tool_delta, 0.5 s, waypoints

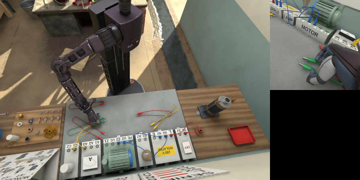R -230 1004 264, 37 93 7, 34 -6 -94, 15, tips 14 20 90, 14 58 92, 5 37 62, -8 33 56, -18 33 50. Base. Camera 1026, 3 89 46, 100 -3 0

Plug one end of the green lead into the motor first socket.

R500499524493499496492t500505500i501491500m500500500r500500500l501500499 B500500500
